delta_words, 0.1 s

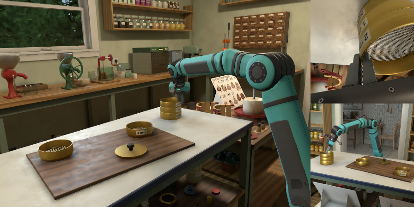R 137 328 1393, 11 90 42, -97 0 26, 4. Camera 1283, -1 23 97, 100 4 0

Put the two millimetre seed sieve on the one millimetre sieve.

R down 1 tipaway 0 open 32
